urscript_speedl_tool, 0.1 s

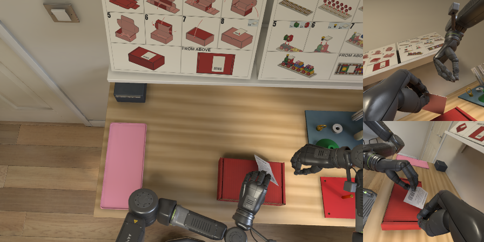R 379 990 173, -15 96 -23, -88 -2 47, 0, tips 14 39 123, 21 49 125, 4 49 125, -13 51 122, -28 53 110. L 274 1001 153, 48 54 69, -8 81 -58, 0, tips 16 -42 124, 21 -53 125, 5 -51 125, -12 -47 121, -28 -50 109. Base. Camera 1163, -1 94 33, 100 1 0

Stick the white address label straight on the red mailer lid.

speedl(in_tool([0.000, 0.000, 0.000, 0.00, 0.00, 0.00]), a=5) # right
rq_move(255) # right
set_thumb([0.000, 0.000, 0.000]) # right
set_index([0.000, 0.000, 0.000]) # right
set_middle([0.000, 0.000, 0.000]) # right
set_ring([0.000, 0.000, 0.000]) # right
set_little([0.000, 0.000, 0.000]) # right
speedl(in_tool([-0.022, 0.060, -0.009, 0.00, 0.00, 0.00]), a=5) # left
rq_move(254) # left
set_thumb([0.000, 0.000, 0.000]) # left
set_index([0.000, 0.000, 0.000]) # left
set_middle([0.000, 0.000, 0.000]) # left
set_ring([0.000, 0.000, 0.000]) # left
set_little([0.000, 0.000, 0.000]) # left
set_base([0.000, 0.000, 0.00])
